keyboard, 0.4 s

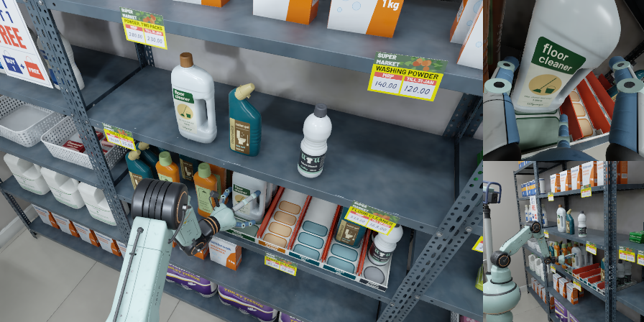R 14 946 785, 69 14 71, 72 0 -70, 142, tips 0 -82 147, 71 41 146, -71 41 147. Base. Camera 1071, 0 69 72, 100 0 0

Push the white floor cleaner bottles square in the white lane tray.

> d2 s1
